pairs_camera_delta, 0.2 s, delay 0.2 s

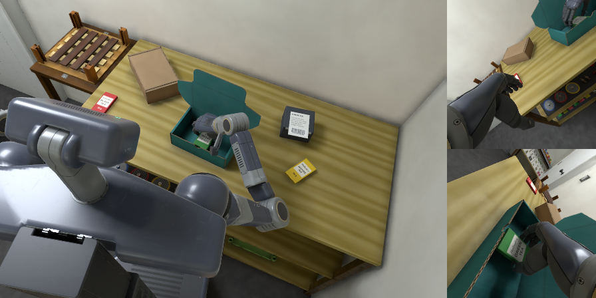R -65 -50 1213, 3 31 95, -89 -42 16, 53, tips 15 13 125, 21 81 125, 4 81 126, -13 76 122, -28 78 110. L -525 -58 1049, -2 46 89, -49 77 -41, 79, tips 15 0 124, 21 -93 125, 4 -94 125, -12 -94 121, -28 -95 107. Base. Camera 1053, 7 -53 -85

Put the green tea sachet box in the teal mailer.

R: position x=-2 y=+13 z=+21 rotation rx=+0.1 ry=+0.0 rz=+0.0 grip=-15 thumb thumb_x=+1 thumb_y=+12 thumb_z=-1 index index_x=+0 index_y=-7 index_z=-1 middle middle_x=+0 middle_y=-4 middle_z=-1 ring ring_x=+0 ring_y=-1 ring_z=+0 little little_x=+0 little_y=+0 little_z=+0 | L: position x=+0 y=+0 z=+0 grip=+1 thumb thumb_x=+0 thumb_y=+0 thumb_z=-1 index index_x=+0 index_y=+0 index_z=+0 middle middle_x=+0 middle_y=+0 middle_z=+0 ring ring_x=+0 ring_y=+0 ring_z=+0 little little_x=+0 little_y=+0 little_z=+0 | base forward=+0 left=+0 turn_left=+0.0
